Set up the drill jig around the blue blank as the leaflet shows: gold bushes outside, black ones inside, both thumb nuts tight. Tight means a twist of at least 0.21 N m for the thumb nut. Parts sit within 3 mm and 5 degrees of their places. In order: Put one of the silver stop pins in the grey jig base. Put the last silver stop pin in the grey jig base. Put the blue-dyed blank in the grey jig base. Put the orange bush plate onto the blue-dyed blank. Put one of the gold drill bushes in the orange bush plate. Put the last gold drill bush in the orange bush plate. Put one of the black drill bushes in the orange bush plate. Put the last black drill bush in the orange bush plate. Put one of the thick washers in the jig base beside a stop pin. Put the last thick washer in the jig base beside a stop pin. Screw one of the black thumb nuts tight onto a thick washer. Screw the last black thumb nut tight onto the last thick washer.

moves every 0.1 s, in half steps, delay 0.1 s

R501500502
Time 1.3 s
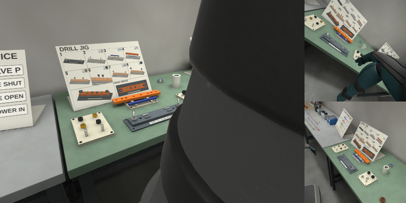C526 R561517335500600500469500595081t513490603i518589604m503590605e516478258

B501497501
B504490505
B508480509
B511469514
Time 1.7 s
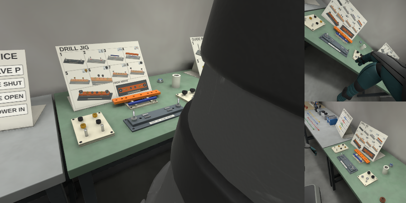C526 R563517338500600500468500595081t513490603i518589604m503590605e519478260

B515459518
B518451522
B521445525
B523440527
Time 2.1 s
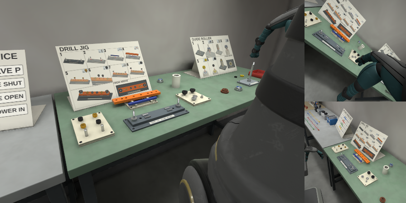C526 R576517357500600500462500592081t513490603i518589604m503590605e535478274

B525437528
B525435529
R498500502 B525435529
B524437529
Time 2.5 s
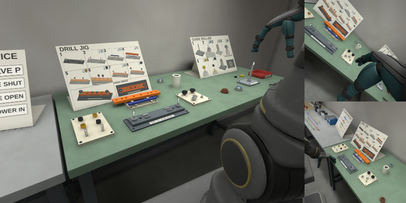C526 R588517377500600500455500589081t513490603i518589604m503590605e555478293

B523441527
B520447524
B517454521
B514462517
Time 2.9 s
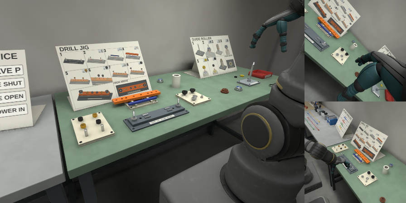C526 R597518397500600500449500586081t513490603i518589604m503590605e570478311

B511471513
B507482508
B503492504
hold
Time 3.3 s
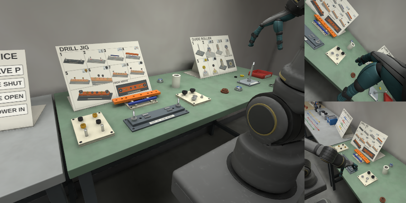C526 R601518405500600500446500584081t513490603i518589604m503590605e576478319

hold
hold
hold
hold
R500510502e500510500
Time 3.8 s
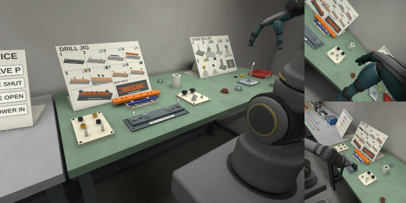C526 R600517405500600500446500584081t513490603i518589604m503590605e576478319

R500526502e500526500
R498546502e500542500
R498558502e500550498
R498560502e500552498
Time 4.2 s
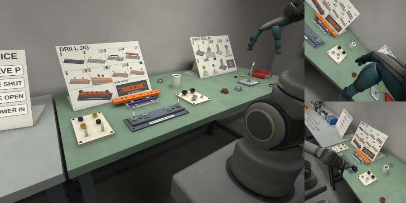C526 R600524405500600500446500584081t513490603i518589604m503590605e576483318

R500556502e500552500
R500544502e500552500
R500526502e500540502
hold
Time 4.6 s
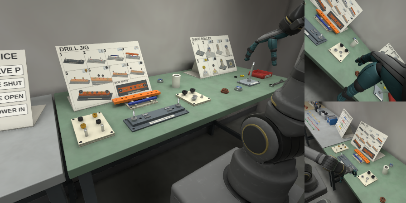C526 R600532405500600500446500584081t513490603i518589604m503590605e576492318

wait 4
Ri501500500m501500500
Ri502500500
Rm502500500
hold
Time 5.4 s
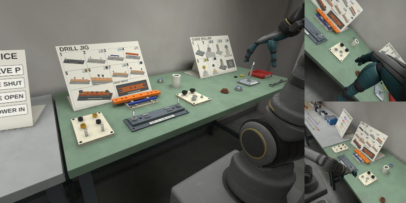C526 R600532405500600500446500584081t513490603i520589604m505590605e576493319

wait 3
R486504499t500502501i500495501m500498500
R472506494t500507501i500490501m500492500
R449510489t500512501i500486501m500488500
R433514484t500512501i500488500m500488500
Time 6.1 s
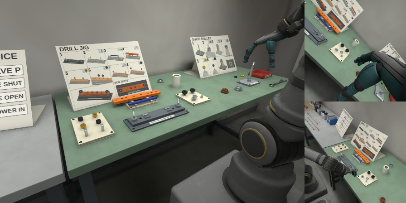C526 R598533404500600500446500584077t513493604i520581606m505585605e577493315

R408520480500498500500i500489500m500488500
R392524475t500505499i500489500m500488500
R378526472500496500500t500503498i500490500m500488500
R370526471500496500500t500507499i500495500m500495500
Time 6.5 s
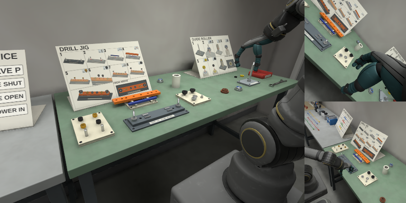C526 R582536401500600500446500584051t513505605i520566606m505569605e577496304

R366528471t500510500i500497500m500495500
R366528471500496502500t500503500i500497499e479512461
R366530471498494502500t501515498i500491498m500490498e470510470
R366530471498494502500t500503500i501500500m500498500e470508476
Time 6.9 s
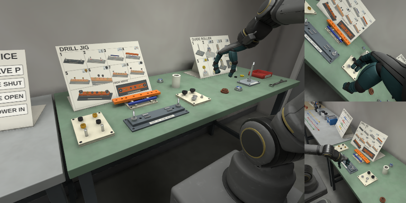C526 R559541395500600501444500583037t513512605i520561605m505563605e575498297

R366530471t500504500i500500501m500499500
R366528471500496502500t499498501i500504501m500503501
R366528469500494502500
R366528469
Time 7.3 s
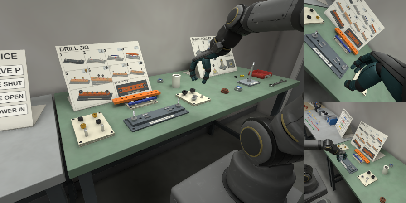C526 R537546390501600500442500581031t513517605i520560606m505561605e572499294

R364528471500494502500m500501500
R364528471
R364528471498494502500
R364528471
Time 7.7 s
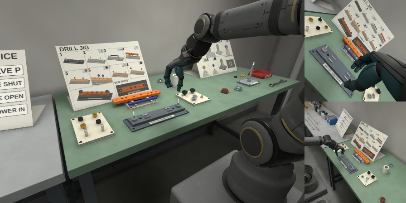C526 R514551385501600500440500580033t512516605i520561605m505562605e569497298

R364528471498494502500
R364528471e453484551
R364528471500496502500e448488556
R366528471500496502500e444490562
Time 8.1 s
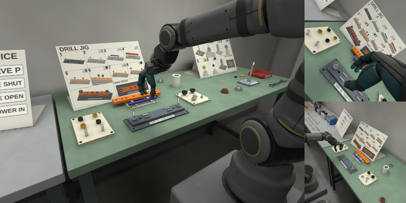C526 R491556379502600500438501578033t512516605i520561605m505562605e561495307

R374526472500496504500e442496558
R382520474500496506500e432508533
R394528477500496506500e418520507
R404546480498496504500e411532492
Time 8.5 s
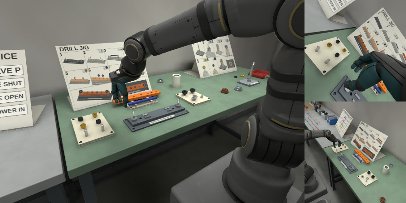C526 R470561374501600500436500577033t512516605i520561605m505562605e550496313

R423564487498496502500e417534492
R447572494
R470564498
R486548499
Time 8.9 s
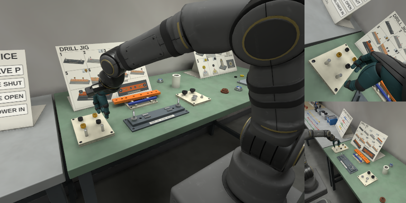C526 R457572371501600500435501576033t512516605i520561605m505562605e537501311

R494530500
R498514502
hold
hold
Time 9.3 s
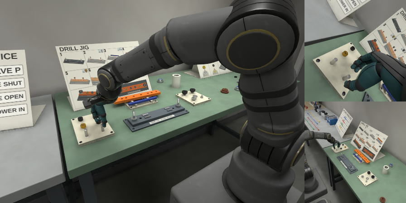C526 R456578371500600500435500576033t512516605i520561605m505562605e535502311

hold
hold
hold
R502498502
R502498504
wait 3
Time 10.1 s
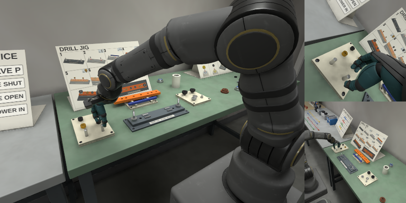C526 R456577371500600500435500576033t512516605i520561605m505562605e535502311

R502512500500498500500t500505500i500497500m500497500
R504524500t500510500i500491500m500491500
R504530500t500513500i500487500m500488500
R504524502t500503499i500497500m500498500
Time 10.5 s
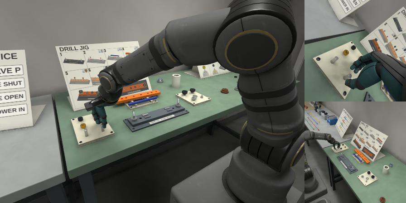C526 R456580371500600500434500575017t512525605i520554606m506554606e535502311

R502514502t501508498i499496499m500497499
Rt500504500i500496500m500495500
Rt500504499i500496499m500496499
Rt500506498i500496499m500496499
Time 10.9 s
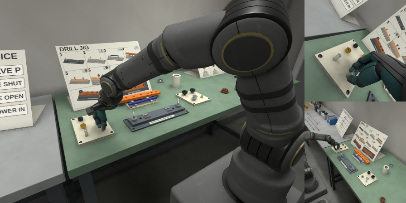C526 R457582371500600500434500575006t513530604i520549605m506549605e534503311

Rt500501500i500499500m500499500
Rt500503500i500498500m500498500
Rt501506499i499496499m500496499
Rt501507498
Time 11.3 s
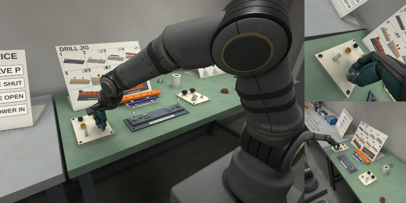C526 R457582371500600500434500575004t513532604i520548605m506548605e534503311

Ri499496499
R502498502
R502490502m499496499
R502478502i499496498m499496498
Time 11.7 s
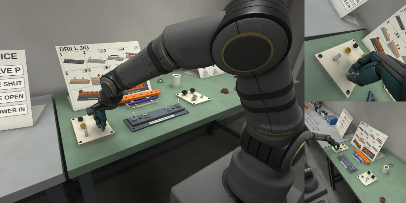C526 R457582371500600500434500575003t513532604i520547605m505548605e534503311

R500462502t500507498
R502448504
R506432506500502500500
R519424513500504500500
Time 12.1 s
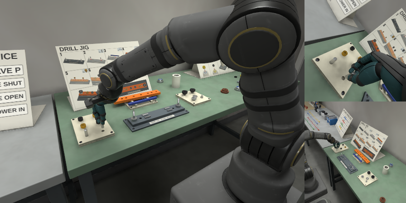C526 R457573371500600500435500576002t513532604i519547605m505547605e537501311

R548432529500506500500
R577450547500506500500
R602474563500506500500e579464539
R615490568500506500500e583468543
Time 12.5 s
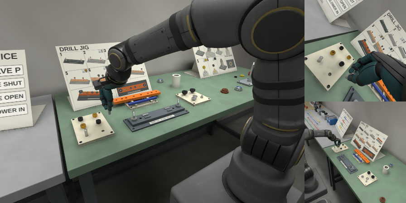C526 R467564378499600500437499577002t513532604i519547605m505547605e547496314

R619500570498508498500e572478531
R621504570498508498500e553488508
R619504570498508498500e534496492
R621500572500508498500
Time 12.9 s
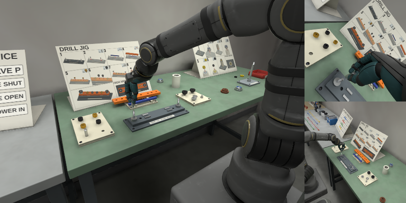C526 R487565390499600499440500580002t513532604i519547605m505547605e558493318

R621500574500508498500
R621500574500508500500
R621500572500508500500
R617502568500508500500
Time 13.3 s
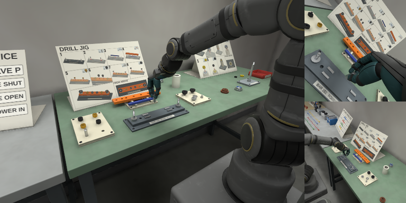C526 R508565402499600499444500583002t513532604i519547605m505547605e561493318

R602514559500508498500
R581530549
R552546533502504498500
R527554516
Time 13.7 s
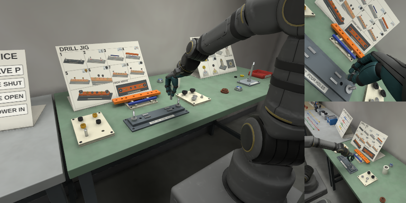C526 R523569411500600499446500584002t513532604i519547605m505547605e563492322

R510550505
R502540502
R500524500
hold
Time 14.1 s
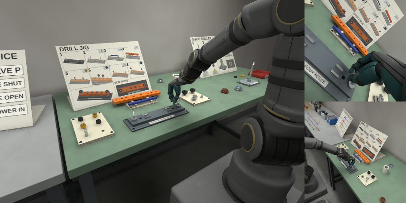C526 R524576411500600500447500585002t513532604i519547605m505547605e564492326

hold
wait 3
R498504502
R498506504
R498510504
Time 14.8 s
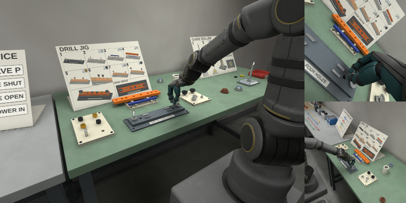C526 R524577411500600500447500585002t513532604i519547605m505547605e564492327

R498508502t499507498i500497500
R500508500
R500508500
R500508502
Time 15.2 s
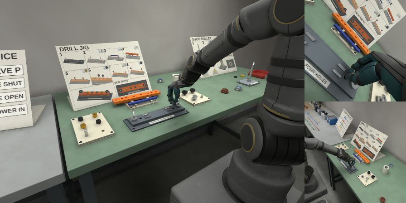C526 R524579411500600500447500585002t512533604i520546605m505548605e564492328

R500510502
hold
hold
hold
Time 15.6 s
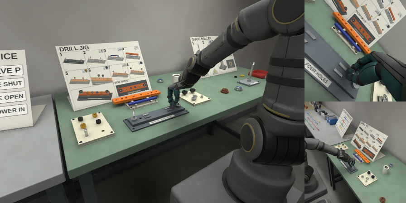C526 R524580411500600500447500585002t512533604i520546606m505548605e564492329

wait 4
R500502502
hold
hold
hold
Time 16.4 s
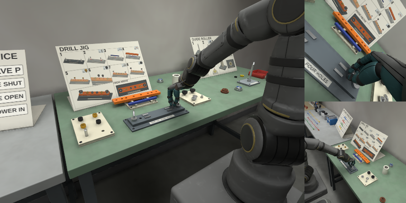C526 R524580411500600500447500585002t512533604i520546605m505548605e564492329

R500502500
R500506500
R500508502
R500508502
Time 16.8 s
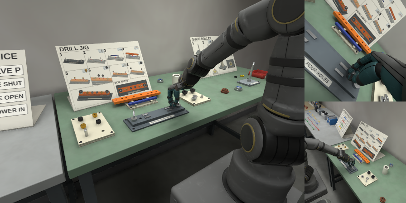C526 R524581411500600500447500585002t512533604i520546605m505548605e564492329

hold
hold
R500502502
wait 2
R500500502t500503499i500499499m500498499
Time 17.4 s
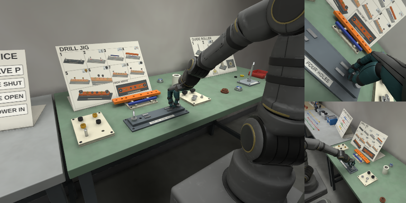C526 R524581411500600500447500585002t512533604i520546605m505548605e564492329

R500498502t500499500i500499500m500500501
Ri500501500m500501500
R500496502t500499500i500502500m500502500
R500486502t500498500i500503500m500503499
R500472502t500497500i500504500m500503500
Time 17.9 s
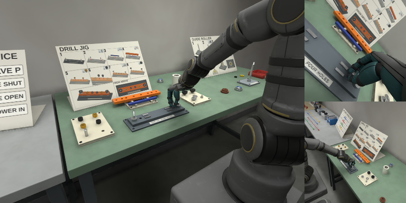C526 R524581411500600500447500585006t512530605i520547605m505550605e564492329

R498450500t500492500i500509500m500508500
R492438495t501488500i500513500m500512500
R465440480498498500500m500509500
R435454462498496500500
